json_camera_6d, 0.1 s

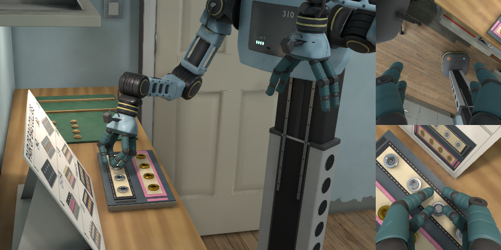R -206 101 1408, -26 97 -4, -86 -21 46, 13, tips 19 -15 131, 19 14 131, -19 14 131, -19 -15 131. L 235 -61 1047, -5 94 34, -71 -27 64, 112, tips 19 66 131, 19 -66 131, -19 -66 131, -19 66 131. Base. Camera 1494, 5 -94 -34
{"right": {"position": [-0.206, 0.101, 1.408], "rotation": [-0.440, -0.150, -0.885, -0.860, -0.211, 0.464], "gripper": 0.013, "thumb": [0.019, -0.015, 0.131], "index": [0.019, 0.014, 0.131], "middle": [-0.019, 0.014, 0.131], "ring": [-0.019, -0.015, 0.131]}, "left": {"position": [0.235, -0.061, 1.047], "rotation": [-0.698, 0.212, -0.684, -0.715, -0.273, 0.644], "gripper": 0.112, "thumb": [0.019, 0.066, 0.131], "index": [0.019, -0.066, 0.131], "middle": [-0.019, -0.066, 0.131], "ring": [-0.019, 0.066, 0.131]}, "base": [0.000, 0.000, 0.000]}

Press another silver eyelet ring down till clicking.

{"right": {"position": [-0.206, 0.089, 1.404], "rotation": [-0.441, -0.157, -0.884, -0.860, -0.208, 0.466], "gripper": 0.013, "thumb": [0.019, -0.014, 0.131], "index": [0.019, 0.014, 0.131], "middle": [-0.019, 0.014, 0.132], "ring": [-0.019, -0.016, 0.132]}, "left": {"position": [0.236, -0.061, 1.047], "rotation": [-0.698, 0.212, -0.684, -0.715, -0.272, 0.644], "gripper": 0.112, "thumb": [0.019, 0.066, 0.131], "index": [0.019, -0.066, 0.131], "middle": [-0.019, -0.066, 0.131], "ring": [-0.019, 0.066, 0.131]}, "base": [0.000, 0.000, 0.000]}
